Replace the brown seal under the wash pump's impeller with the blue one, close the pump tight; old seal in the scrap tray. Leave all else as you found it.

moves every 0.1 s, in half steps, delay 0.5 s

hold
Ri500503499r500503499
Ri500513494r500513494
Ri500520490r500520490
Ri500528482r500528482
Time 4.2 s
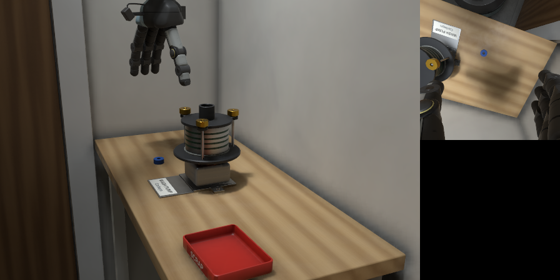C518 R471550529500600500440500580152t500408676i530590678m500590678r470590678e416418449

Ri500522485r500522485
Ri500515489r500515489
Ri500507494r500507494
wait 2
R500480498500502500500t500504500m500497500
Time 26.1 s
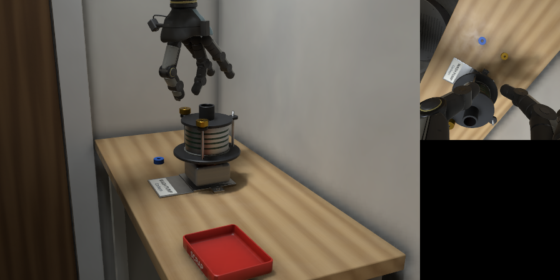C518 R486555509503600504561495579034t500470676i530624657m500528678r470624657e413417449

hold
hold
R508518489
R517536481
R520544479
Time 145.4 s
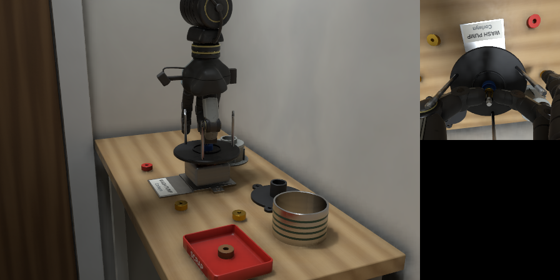C518 R497581491500600502480498598010t500481658i530594676m500514660r470600675e433425448

R500502500t500499500m500499500
Rm500501500
R500502500
Rt500498500m500502500
Rm500502500
Rt500495500i500502499m500505500r500502499
Rt500497500i500515492m500505500r500513492
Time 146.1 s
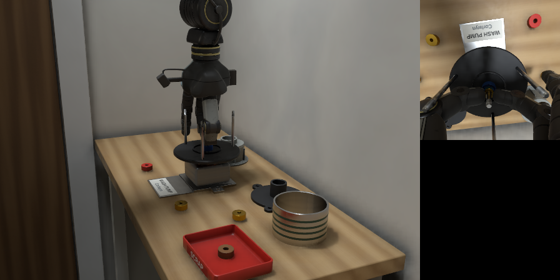C518 R497582491500600502480498598010t500481658i530594676m500514660r470600675e433425448

Ri500517491r500515491
Ri500517490r500514490
R500482500i500515489r500511491
R500448500i500513490r500505496
R497430516500498500500i500510492r500507495
R492436549
R489464581500496502500i500503498r500505495
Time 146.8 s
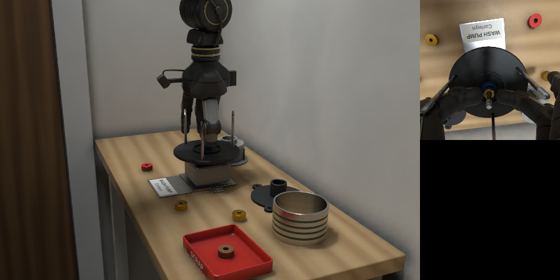C518 R497582491500600502480498598019t500477658i530602673m500520660r470606671e433425448

R487492601500496502500r500506495
R487514605502496500500
R486528607502496500500
R487534605502496500500
R487540603502494500500
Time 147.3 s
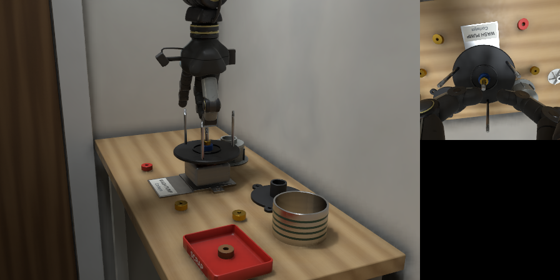C518 R497570495500600502479498598021t500476658i530623658m500521660r470619662e427421446

R486546599
R486552597504496499500
R488558583504496499500e518546562
R492562560502496500500e517544554
R496548534
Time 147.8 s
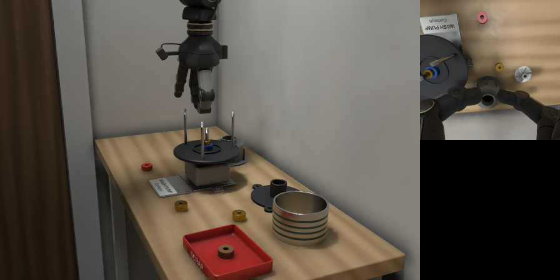C518 R493573523499600502475497597021t500476658i530625657m500521660r470625657e431428460

R500524512
hold
hold
hold
R500522500
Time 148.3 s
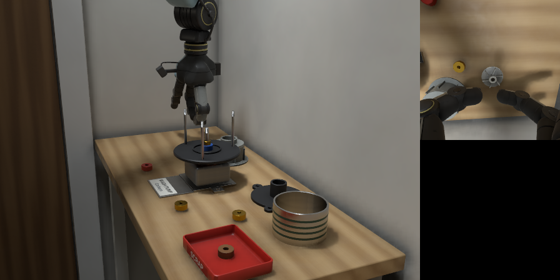C518 R489588547498600503471496596021t500476658i530625657m500521660r470625657e437441477

R500542500502498498500
R500552500
R500542498500500500500
R498524498
hold
